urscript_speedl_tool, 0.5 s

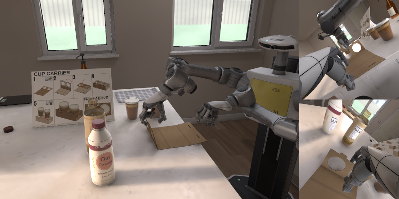R 12 455 905, 0 100 0, -98 0 -21, 32, tips 14 19 124, 16 86 127, 7 47 83, -11 43 71. L 247 477 945, -46 88 -10, 87 47 18, 21, tips 15 -25 122, 17 -77 124, 7 -47 80, -11 -44 71. Base. Camera 540, 0 35 94, 100 1 0

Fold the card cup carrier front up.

speedl(in_tool([-0.045, -0.057, -0.062, 0.07, 0.07, -0.50]), a=5) # right
rq_move(125) # right
set_thumb([-0.004, -0.021, 0.012]) # right
set_index([-0.001, 0.018, 0.010]) # right
set_middle([0.000, 0.000, -0.003]) # right
set_ring([0.000, 0.000, 0.000]) # right
speedl(in_tool([0.000, 0.000, 0.000, 0.00, 0.00, 0.00]), a=5) # left
rq_move(204) # left
set_thumb([0.000, 0.000, 0.000]) # left
set_index([0.000, 0.000, 0.000]) # left
set_middle([0.000, 0.000, 0.000]) # left
set_ring([0.000, 0.000, 0.000]) # left
set_base([0.000, 0.000, 0.000])
